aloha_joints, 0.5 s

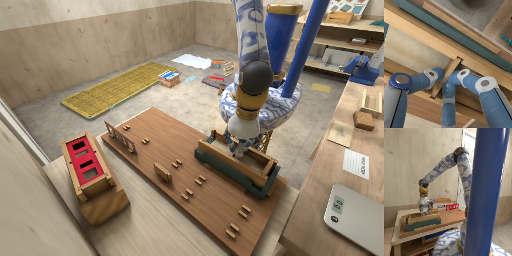R joints 11 26 42 113 -23 50 -46, 436 160 109, 0 -2 -100, 0 100 -2, 3, tips 0 -14 146, 5 5 145, -6 5 144. Torso joints 533. Base. Camera 824 308 544, -57 -50 -65, -65 76 -1
[0.191, 0.445, 0.732, 1.977, -0.406, 0.875, -0.810, 0.02, 0.000, -0.014, 0.146, 0.005, 0.005, 0.145, -0.006, 0.005, 0.144, 0.533, 0.000, 0.000, 0.000]

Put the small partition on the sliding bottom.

[0.197, 0.436, 0.739, 1.966, -0.395, 0.893, -0.821, 0.07, 0.000, -0.017, 0.145, 0.007, 0.006, 0.145, -0.008, 0.006, 0.144, 0.533, 0.000, 0.000, 0.000]
